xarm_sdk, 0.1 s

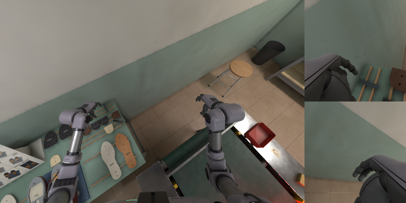R 430 -310 1057, 0 0 -100, 100 0 0, 71, tips 15 4 125, 24 89 125, 5 89 125, -11 40 66, -27 38 59. L 471 400 927, -1 1 -100, -99 13 1, 50, tips 15 -2 125, 25 -91 126, 5 -43 74, -11 -40 66, -27 -37 60. Base. Camera 218 -2 1652, 39 -2 -92, -4 -100 0
right.set_servo_cartesian([429.7, -310.0, 1056.7, 180.0, -0.1, 89.9])
right.set_gripper_position(624)
right.move_thumb(14.8, 3.9, 124.7)
right.move_index(24.4, 89.5, 125.5)
right.move_middle(5.0, 89.4, 125.1)
right.move_ring(-11.3, 40.2, 65.9)
right.move_little(-27.1, 37.6, 59.2)
left.set_servo_cartesian([470.9, 400.1, 927.0, 179.6, 0.6, -97.5])
left.set_gripper_position(445)
left.move_thumb(15.0, -1.9, 124.6)
left.move_index(24.5, -90.9, 125.5)
left.move_middle(5.0, -43.4, 74.5)
left.move_ring(-11.3, -40.1, 66.1)
left.move_little(-27.0, -37.5, 59.5)
base.move(0.0, 0.0, 0.0)

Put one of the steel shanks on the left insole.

right.set_servo_cartesian([430.0, -310.1, 1056.8, 180.0, -0.2, 89.9])
right.move_thumb(14.7, 3.4, 124.7)
right.move_index(24.6, 89.3, 125.5)
right.move_middle(5.0, 89.6, 125.2)
right.move_ring(-11.4, 40.0, 65.8)
right.move_little(-27.1, 37.8, 59.1)
left.set_servo_cartesian([491.3, 395.0, 890.1, 179.6, 0.1, -114.1])
left.set_gripper_position(331)
left.move_thumb(15.0, -11.5, 113.5)
left.move_index(23.5, -80.6, 113.2)
left.move_middle(5.0, -43.3, 74.6)
left.move_ring(-11.6, -39.6, 66.2)
left.move_little(-27.3, -37.3, 59.2)
base.move(-0.1, 0.0, 0.0)
